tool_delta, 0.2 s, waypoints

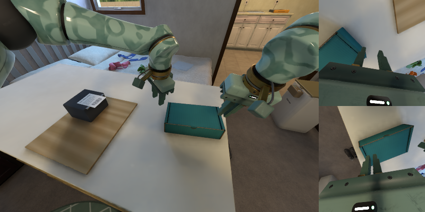R 194 262 256, -15 96 25, -95 -21 21, 8. L -11 292 367, -7 98 20, -53 -20 82, 36. Base. Head 14 42. Camera 391, -1 67 74, 100 2 0

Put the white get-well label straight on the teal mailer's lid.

R459477499494508502501 L552540500480517482500 B500500500
